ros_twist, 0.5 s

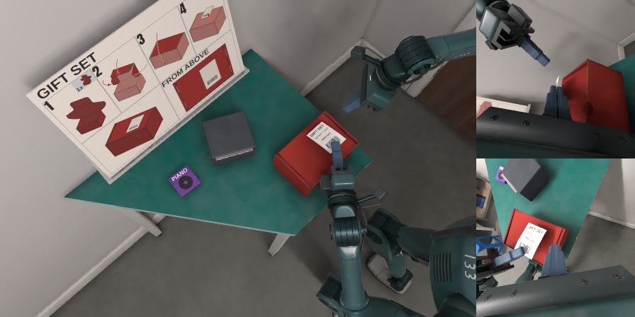R 473 -157 167, 27 34 -90, 44 -87 -20, 0. L 437 -62 135, 63 -77 -13, -17 2 -98, 0. Base. Camera 398 347 1045, 21 -25 -94, -78 -63 -1

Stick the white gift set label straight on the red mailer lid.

right_twist: {linear: {x: 0.012, y: 0.043, z: -0.024}, angular: {x: 0.00, y: 0.00, z: 0.00}}
right_gripper: {position: 0.001}
left_twist: {linear: {x: 0.000, y: 0.002, z: -0.026}, angular: {x: 0.00, y: 0.00, z: 0.00}}
left_gripper: {position: 0.000}
cmd_vel: {linear: {x: 0.000, y: 0.000}, angular: {z: 0.000}}
